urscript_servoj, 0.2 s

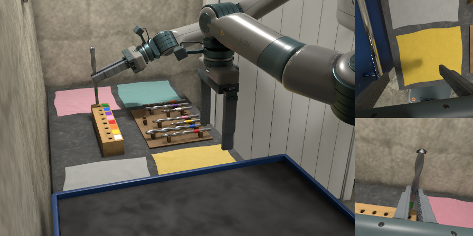R joints 48 31 -62 80 3 -31 58, 872 -173 948, 90 24 -37, 25 -97 0, 16. L joints 54 47 -60 115 69 -101 74, 531 263 954, 0 0 -100, 25 -97 0, 128. Torso joints 816. Camera 656 1120 1378, -4 -91 -41, -100 4 -1
servoj([0.8349, 0.5342, -1.0782, 1.3877, 0.0450, -0.5470, 1.0123]) # right
rq_move(223) # right
servoj([0.9390, 0.8228, -1.0461, 2.0138, 1.2019, -1.7666, 1.2925]) # left
rq_move(0) # left
set_torso([0.816])

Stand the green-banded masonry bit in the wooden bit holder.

servoj([0.8301, 0.5366, -1.0748, 1.3959, 0.0394, -0.5501, 1.0143]) # right
rq_move(255) # right
